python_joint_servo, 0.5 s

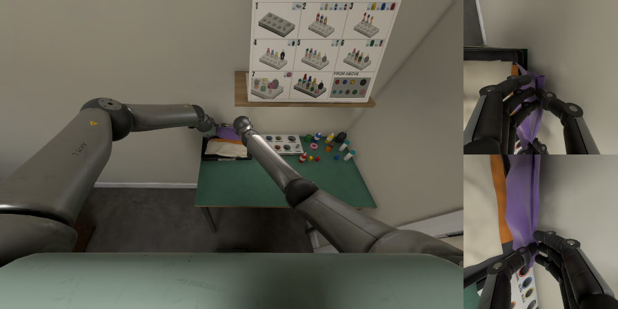R joints 38 -1 -36 58 8 -54 30, 783 -45 125, 68 -1 -74, 74 0 68, 0, tips 0 -15 144, 23 -2 145, 0 1 147, -23 -5 144. L joints 82 13 -122 60 -30 -22 -42, 785 116 124, 65 -1 -76, 76 -1 65, 0, tips 0 0 142, 23 -23 145, 0 -17 147, -23 -4 145. Torso joints 867. Base. Head 0 54. Camera 130 1 783, 58 0 -82, 0 -100 0
right.servo_j([0.659, -0.025, -0.629, 1.006, 0.136, -0.950, 0.520])
right.gripper.move(0.000)
right.move_thumb(0.000, -0.015, 0.144)
right.move_index(0.023, -0.002, 0.145)
right.move_middle(0.000, 0.001, 0.147)
right.move_ring(-0.023, -0.005, 0.144)
left.servo_j([1.439, 0.230, -2.131, 1.048, -0.528, -0.381, -0.729])
left.gripper.move(0.000)
left.move_thumb(0.000, 0.000, 0.142)
left.move_index(0.023, -0.023, 0.145)
left.move_middle(0.000, -0.017, 0.147)
left.move_ring(-0.023, -0.004, 0.145)
torso.move(0.867)
base.move(0.000, 0.000, 0.000)
head.move(0.001, 0.948)

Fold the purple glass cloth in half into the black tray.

right.servo_j([0.618, -0.032, -0.615, 1.007, 0.117, -0.983, 0.519])
right.move_thumb(0.000, -0.011, 0.142)
right.move_index(0.023, -0.002, 0.144)
right.move_middle(0.000, -0.003, 0.145)
right.move_ring(-0.023, -0.004, 0.145)
left.servo_j([1.410, 0.221, -2.160, 1.054, -0.533, -0.368, -0.701])
left.move_thumb(0.000, -0.004, 0.141)
left.move_index(0.023, -0.024, 0.146)
left.move_middle(0.000, -0.012, 0.145)
torso.move(0.868)
